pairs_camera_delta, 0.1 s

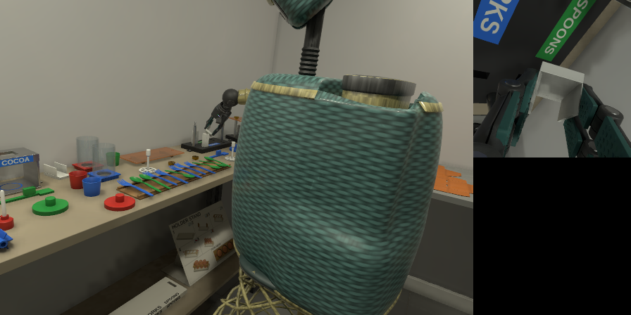R -130 -158 1688, -45 57 69, -78 -63 1, 39. Base. Camera 404, 10 -96 -26

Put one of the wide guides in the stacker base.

position x=-2 y=-5 z=-1 rotation rx=-8.5 ry=+16.3 rz=+11.2 grip=-10 | base forward=+0 left=+0 turn_left=+0.0
